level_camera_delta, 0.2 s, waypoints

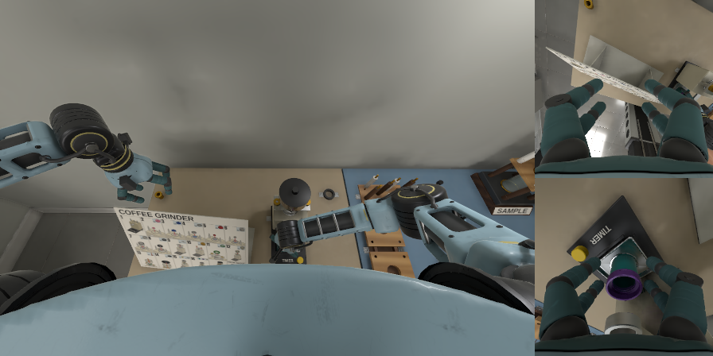R 73 775 133, 5 100 7, -79 0 61, 58, tips 19 -38 131, 19 37 131, -19 37 131, -19 -38 131. L -296 466 215, 0 100 0, 94 0 34, 53, tips 18 35 131, 19 -35 131, -19 -34 131, -19 35 131. Base. Head 0 62. Camera 1591, 0 88 47, 100 0 0

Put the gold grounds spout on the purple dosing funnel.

R500496498500500500501t500500500i500500500m500500500r500500500 L500500500500500500501t500500500i500500500m500500500r500500500 B500500500 E500500
